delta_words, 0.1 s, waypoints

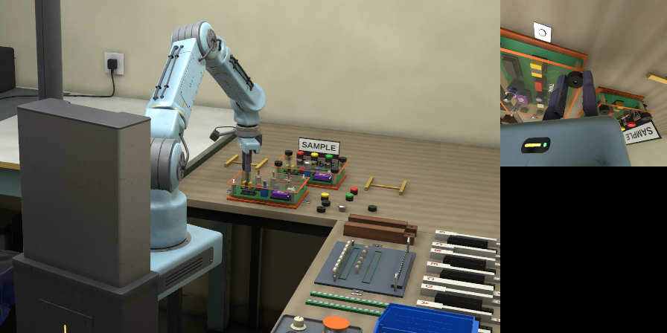R 13 712 2314, 0 100 0, -24 0 97, 23. Base. Camera 775, 1 30 96, 100 -4 0

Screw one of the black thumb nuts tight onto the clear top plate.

R right 6 up 1 cw 25 close 23 B500500500
